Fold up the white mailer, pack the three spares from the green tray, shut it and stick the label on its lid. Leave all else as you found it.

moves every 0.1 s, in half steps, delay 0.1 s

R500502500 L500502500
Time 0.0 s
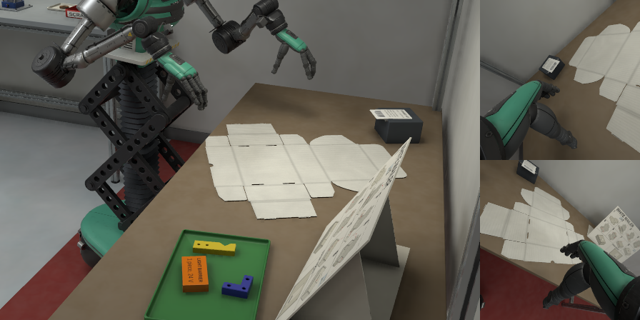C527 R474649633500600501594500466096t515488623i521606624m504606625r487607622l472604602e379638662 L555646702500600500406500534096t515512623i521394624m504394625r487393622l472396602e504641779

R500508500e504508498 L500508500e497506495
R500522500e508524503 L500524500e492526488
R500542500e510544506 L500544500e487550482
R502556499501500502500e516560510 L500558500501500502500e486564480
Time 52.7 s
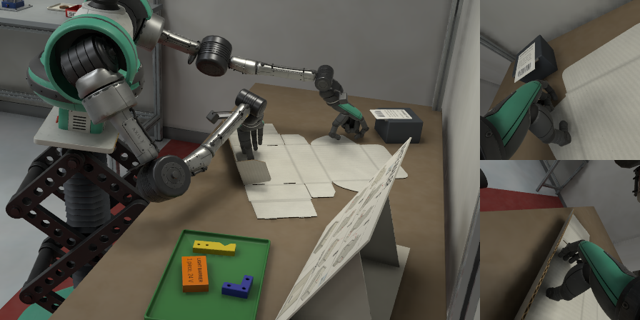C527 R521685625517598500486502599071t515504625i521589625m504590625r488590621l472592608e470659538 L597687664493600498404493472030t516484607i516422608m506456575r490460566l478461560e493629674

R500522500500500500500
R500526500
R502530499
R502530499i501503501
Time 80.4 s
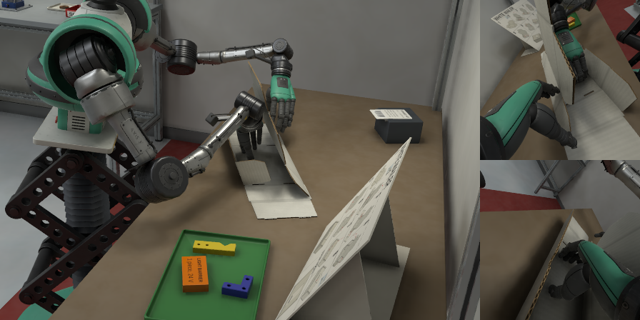C527 R521686626518598503486499599063t513511624i520588624m504589625r488590621l472592608e470660538 L536671662483598496487501599096t515512623i521396625m504394625r488393622l472395602e467642711

L506500504t500494501i500506501m500506500r500505500l500504502
L518492505i500505501
L535484507t500496501m500501500r500505500l500504502
L552480510502500504500t500499500m500502500
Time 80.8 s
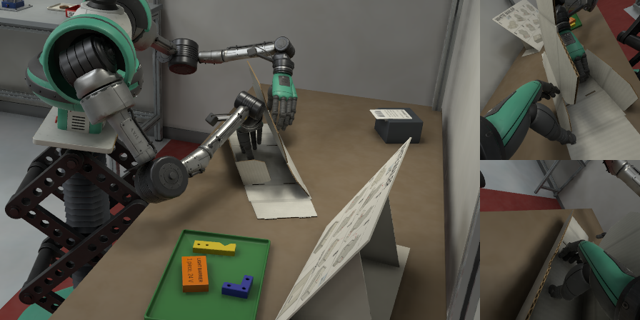C527 R521686626518598503486499599063t513511624i520588624m504589625r488590621l472592608e470660538 L538670663482598497487501599092t515506624i521399625m504399625r488398622l472399604e469641710

L565484515502500508500l500501501
L574490519501498511500i500502500
L578498531501492511500i500502500
L575504544501486511500i500501500
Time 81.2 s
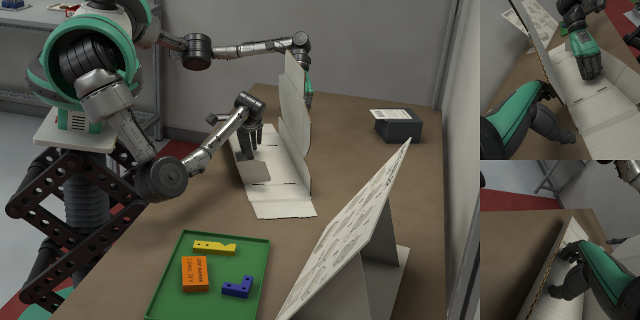C527 R521686626518598503486499599063t513511624i520588624m504589625r488590621l472592608e470660538 L550666666477597496486500599089t515505624i521401626m504401625r488400622l472400605e479635703

L552506566505472511500
L521504588512458512500i500499500
L495506605518442514500
L483506602520432517500
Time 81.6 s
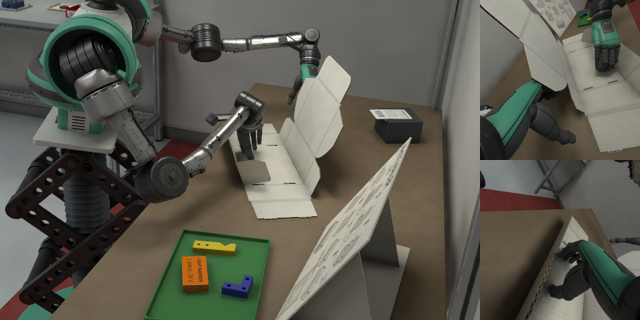C527 R521686626518598503486499599063t513511624i520589624m504589625r488590621l472592608e470660538 L558666679469595495465494594089t515505624i521401625m504401625r488400622l472400605e486626699

L482512569510422520500e435522572
L488518526498414519500
L491524491489410519500
L491524478486406518500
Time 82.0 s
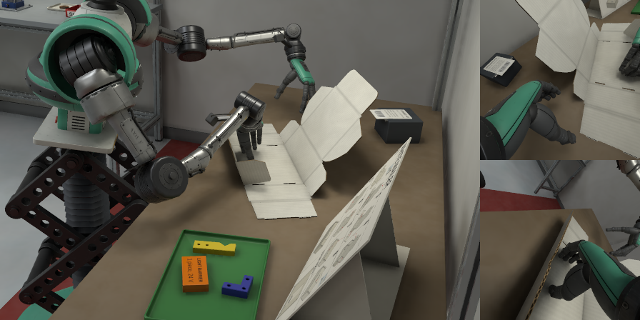C527 R521686626518598503486499599063t513511624i520588624m504589625r488590621l472592608e470660538 L554667690464591480423483561090t515505624i521401625m504401625r488400622l472400605e474631712

L491524473485406519500
L491524473485408519500
L492522475486424516500
L495518480490444512500
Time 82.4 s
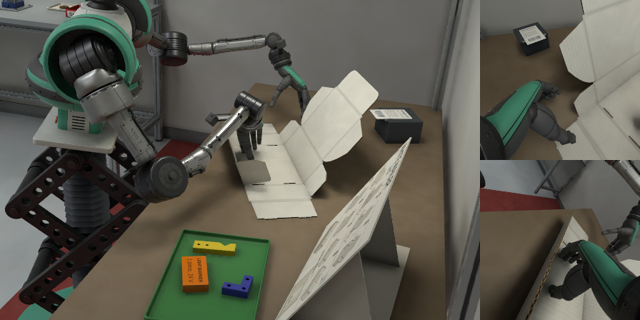C527 R521686626518598503486499599063t513511624i520588624m504589625r488590621l472592608e470660538 L552671683475584451403475506090t515505624i521401625m504401625r488400622l472400605e459638720

L499512489494468505500
L503508496497486504500
hold
hold
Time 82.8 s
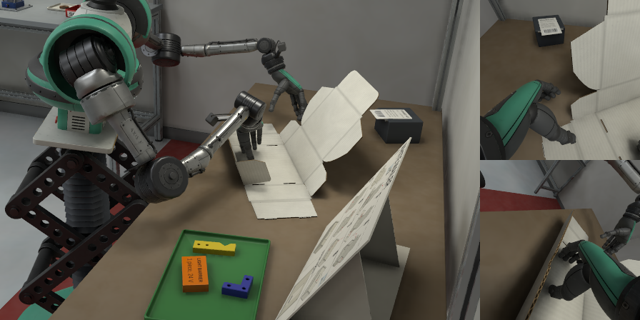C527 R521686626518598503486499599063t513511624i520588624m504589625r488590621l472592608e470660538 L551672681483581444405471488090t515505624i521401625m504401625r488400622l472400605e454639722

hold
L504506485498500501500
L502508468494498501500
L501510439489496501500
L501510420485496501500
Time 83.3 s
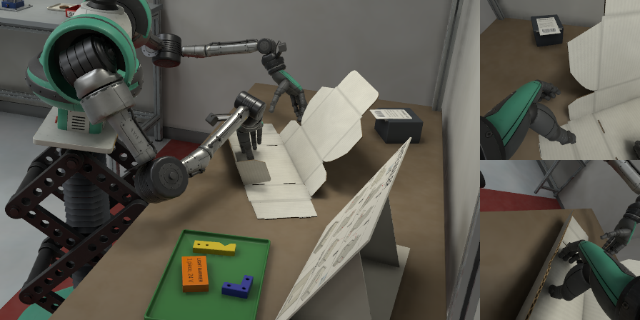C527 R521686626518598503486499599063t513511624i520588624m504589625r488590621l472592608e470660538 L551672678483580443405471488090t515505624i521401625m504401625r488400622l472400605e454640721

L499510411481494498500
L496512415479494494500
L490512434477494485500
L483514452474494475500
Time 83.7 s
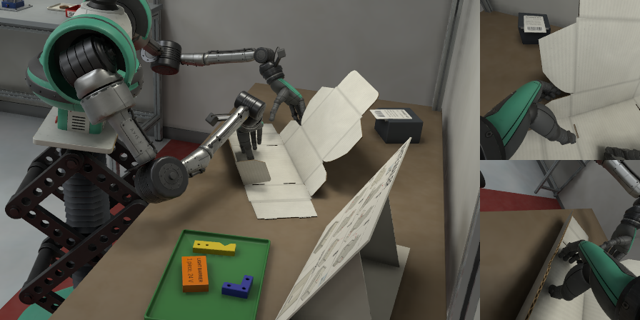C527 R521686626518598503486499599063t513511624i520588624m504589625r488590621l472592608e470660538 L550673661486573433405471488090t515505624i521401625m504401625r488400622l472400605e454645717

L482516473474494466500
L485518483477496462500
L487522491484498459500
L487526495490500456500i501500500
